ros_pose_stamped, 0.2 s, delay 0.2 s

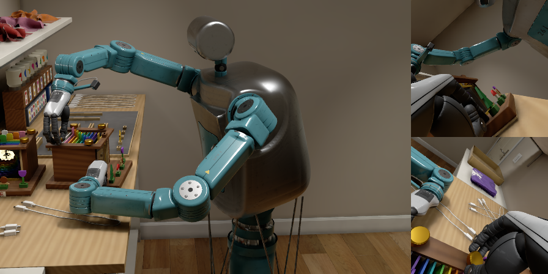R 627 3 155, 0 0 -100, 62 78 -1, 19, tips 14 28 124, 24 60 125, 7 64 126. L 511 66 28, -24 -73 -63, 20 60 -77, 0, tips 21 -44 81, 17 -51 125, 6 -44 75. Base. Camera 705 1598 638, -30 -91 -30, -95 31 1
right_pose: {position: {x: 0.6269, y: 0.0034, z: 0.1546}, orientation: {x: -0.328, y: -0.945, z: 0.002, w: 0.001}}
right_gripper: {position: 0.0189}
right_thumb: {thumb_x: 0.0140, thumb_y: 0.0280, thumb_z: 0.1244}
right_index: {index_x: 0.0243, index_y: 0.0601, index_z: 0.1254}
right_middle: {middle_x: 0.0066, middle_y: 0.0637, middle_z: 0.1256}
left_pose: {position: {x: 0.5111, y: 0.0659, z: 0.0283}, orientation: {x: -0.142, y: -0.893, z: 0.422, w: 0.068}}
left_gripper: {position: 0.0000}
left_thumb: {thumb_x: 0.0209, thumb_y: -0.0443, thumb_z: 0.0806}
left_index: {index_x: 0.0167, index_y: -0.0506, index_z: 0.1253}
left_middle: {middle_x: 0.0061, middle_y: -0.0435, middle_z: 0.0746}
base: {forward: 0.0000, left: 0.0000, turn_left: 0.000}

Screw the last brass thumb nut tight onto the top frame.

right_pose: {position: {x: 0.6267, y: 0.0035, z: 0.1537}, orientation: {x: -0.665, y: -0.747, z: 0.002, w: 0.001}}
right_gripper: {position: 0.0172}
right_thumb: {thumb_x: 0.0147, thumb_y: 0.0283, thumb_z: 0.1244}
right_index: {index_x: 0.0240, index_y: 0.0599, index_z: 0.1253}
right_middle: {middle_x: 0.0065, middle_y: 0.0614, middle_z: 0.1248}
left_pose: {position: {x: 0.5113, y: 0.0661, z: 0.0258}, orientation: {x: -0.142, y: -0.894, z: 0.420, w: 0.068}}
left_thumb: {thumb_x: 0.0214, thumb_y: -0.0441, thumb_z: 0.0806}
left_index: {index_x: 0.0167, index_y: -0.0509, index_z: 0.1243}
left_middle: {middle_x: 0.0061, middle_y: -0.0436, middle_z: 0.0746}
base: {forward: 0.0000, left: 0.0001, turn_left: 0.000}
